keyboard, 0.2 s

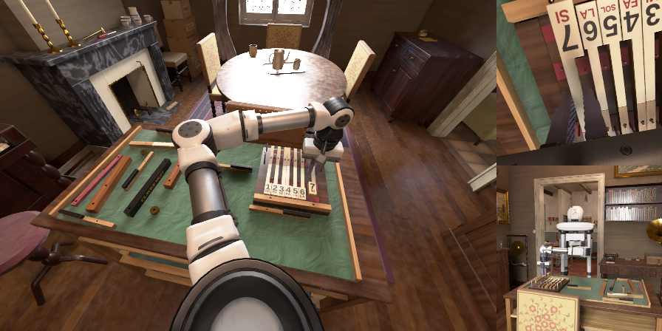R 226 476 412, 0 100 -1, -98 0 18, 12. Base. Head -1 47. Camera 573, 0 74 68, 100 0 0

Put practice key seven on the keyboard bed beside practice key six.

> f3 x11
